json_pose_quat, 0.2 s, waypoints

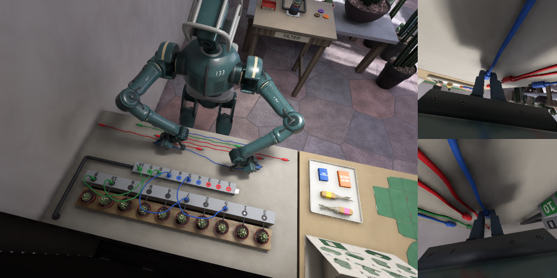R 358 -219 823, 0 -70 -71, 100 -1 1, 13. L 388 348 824, -18 66 -73, -96 -28 -2, 13. Base. Camera 897 107 1919, -49 -4 -87, -18 98 6
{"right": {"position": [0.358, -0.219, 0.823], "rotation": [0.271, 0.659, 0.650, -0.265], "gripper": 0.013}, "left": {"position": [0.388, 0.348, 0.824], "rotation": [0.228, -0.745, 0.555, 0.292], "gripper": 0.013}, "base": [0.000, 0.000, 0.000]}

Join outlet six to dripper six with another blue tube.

{"right": {"position": [0.401, -0.255, 0.894], "rotation": [0.157, 0.744, 0.640, -0.110], "gripper": 0.000}, "left": {"position": [0.427, 0.296, 0.896], "rotation": [0.117, -0.802, 0.570, 0.135], "gripper": 0.000}, "base": [0.000, 0.000, 0.001]}
